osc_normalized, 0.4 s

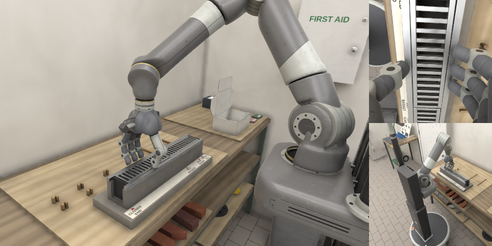R 526 125 149, 0 0 -100, 100 -4 0, 62, tips 0 -44 176, 30 41 178, 0 41 178, -30 41 178. Base. Camera 76 672 542, 46 -82 -35, -86 -51 7

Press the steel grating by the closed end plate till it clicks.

[-0.006, 0.001, 0.018, 0.000, 0.000, 0.000, 0.36, 0.000, 0.070, 0.000, 0.000, -0.063, 0.000, 0.000, -0.070, 0.000, 0.000, -0.068, 0.000, 0.000, 0.000, 0.000]
